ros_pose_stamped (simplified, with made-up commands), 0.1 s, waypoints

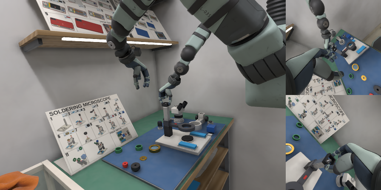R 506 -21 215, -1 1 -100, 100 1 -1, 18, tips 13 18 104, 13 60 105, 5 37 53, -9 36 47. L 471 194 344, 0 0 -100, -8 100 0, 42, tips 13 -12 104, 20 -67 105, 5 -67 105, -8 -34 55. Base. Camera 41 677 420, 65 -74 -18, -76 -65 -11
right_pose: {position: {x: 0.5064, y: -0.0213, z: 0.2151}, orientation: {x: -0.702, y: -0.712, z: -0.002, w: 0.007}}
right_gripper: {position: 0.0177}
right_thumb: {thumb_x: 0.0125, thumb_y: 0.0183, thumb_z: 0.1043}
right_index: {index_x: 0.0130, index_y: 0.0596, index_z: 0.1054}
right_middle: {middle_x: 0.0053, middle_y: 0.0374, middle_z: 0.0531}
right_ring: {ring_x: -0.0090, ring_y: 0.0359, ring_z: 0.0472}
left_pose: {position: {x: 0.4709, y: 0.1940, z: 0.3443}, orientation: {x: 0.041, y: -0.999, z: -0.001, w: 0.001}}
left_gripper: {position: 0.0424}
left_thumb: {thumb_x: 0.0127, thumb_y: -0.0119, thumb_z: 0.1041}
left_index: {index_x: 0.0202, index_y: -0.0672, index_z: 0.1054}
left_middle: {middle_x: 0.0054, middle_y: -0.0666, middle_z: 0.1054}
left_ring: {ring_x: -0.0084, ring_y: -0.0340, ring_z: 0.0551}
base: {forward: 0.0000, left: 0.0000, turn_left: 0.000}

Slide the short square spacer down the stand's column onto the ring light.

right_pose: {position: {x: 0.5066, y: -0.0203, z: 0.2067}, orientation: {x: -0.702, y: -0.712, z: 0.000, w: 0.007}}
right_gripper: {position: 0.0025}
right_thumb: {thumb_x: 0.0136, thumb_y: 0.0327, thumb_z: 0.1012}
right_index: {index_x: 0.0146, index_y: 0.0455, index_z: 0.1022}
right_middle: {middle_x: 0.0053, middle_y: 0.0374, middle_z: 0.0530}
right_ring: {ring_x: -0.0091, ring_y: 0.0360, ring_z: 0.0472}
left_pose: {position: {x: 0.4709, y: 0.1938, z: 0.3443}, orientation: {x: 0.042, y: -0.999, z: 0.000, w: 0.002}}
left_gripper: {position: 0.0426}
left_thumb: {thumb_x: 0.0125, thumb_y: -0.0123, thumb_z: 0.1041}
left_index: {index_x: 0.0203, index_y: -0.0670, index_z: 0.1054}
left_middle: {middle_x: 0.0054, middle_y: -0.0670, middle_z: 0.1054}
left_ring: {ring_x: -0.0084, ring_y: -0.0336, ring_z: 0.0543}
base: {forward: -0.0003, left: 0.0002, turn_left: 0.000}
